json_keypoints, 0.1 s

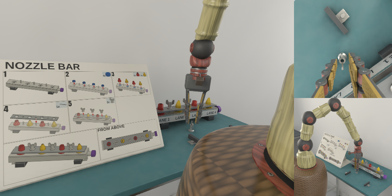R 484 -167 59, 0 0 -100, 54 84 0, 26. Base. Camera 0 247 289, 89 -37 -25, -37 -93 6
{"arm": {"points": [484.6, -166.1, 178.9, 471.8, -185.9, 59.0, 496.9, -147.2, 58.8]}, "base": [0.0, 0.0, 0.000]}

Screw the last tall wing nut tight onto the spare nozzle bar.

{"arm": {"points": [483.6, -167.1, 152.1, 471.1, -187.0, 32.2, 496.2, -148.2, 32.1]}, "base": [0.0, 0.2, 0.000]}
